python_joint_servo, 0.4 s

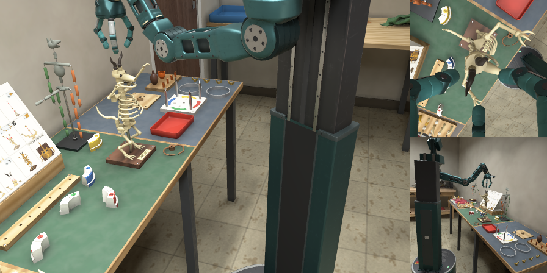R joints 83 70 74 14 -105 167, 177 -576 1213, 0 -1 -100, -48 88 -1, 57, tips 0 -36 153, 32 19 153, -32 19 153. Torso joints 704. Base. Camera 762 598 1592, -54 -68 -50, -76 64 -4
arm.servo_j([1.451, 1.217, 1.293, 0.251, -1.831, 2.913])
arm.gripper.move(0.057)
arm.move_thumb(0.000, -0.036, 0.153)
arm.move_index(0.032, 0.019, 0.153)
arm.move_middle(-0.032, 0.019, 0.153)
torso.move(0.704)
base.move(0.000, 0.000, 0.000)

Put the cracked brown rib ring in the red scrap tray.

arm.servo_j([1.562, 0.978, 1.706, 0.400, -1.973, 2.901])
arm.gripper.move(0.036)
arm.move_thumb(0.000, -0.027, 0.153)
arm.move_index(0.024, 0.013, 0.153)
arm.move_middle(-0.024, 0.013, 0.152)
